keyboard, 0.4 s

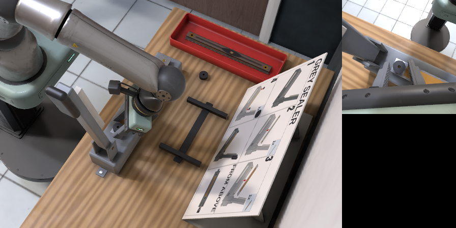R -126 1003 526, -55 84 -2, -3 0 100, 36. Camera 1097, 0 87 49, 100 0 0

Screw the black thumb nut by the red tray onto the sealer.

> r5
